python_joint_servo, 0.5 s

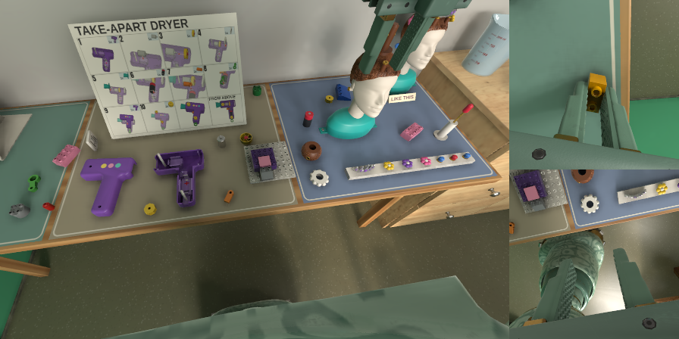R joints 133 52 -103 110 154 -119 97, 438 -243 351, 0 0 -100, 2 -100 0, 39. L joints 80 78 -101 64 119 -73 -103, 407 638 27, 0 1 -100, -95 31 1, 15. Torso joints 284. Base. Head -9 57. Camera 157 -10 546, 53 -8 -84, -15 -99 0
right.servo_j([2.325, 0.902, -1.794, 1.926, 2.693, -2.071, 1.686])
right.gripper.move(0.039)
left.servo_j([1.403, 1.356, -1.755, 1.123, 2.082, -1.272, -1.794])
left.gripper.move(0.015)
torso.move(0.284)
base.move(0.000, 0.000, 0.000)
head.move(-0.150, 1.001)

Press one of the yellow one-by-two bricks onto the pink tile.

right.servo_j([2.324, 0.902, -1.794, 1.925, 2.692, -2.071, 1.685])
left.servo_j([1.525, 1.462, -1.669, 1.415, 2.028, -1.499, -1.572])
left.gripper.move(0.000)
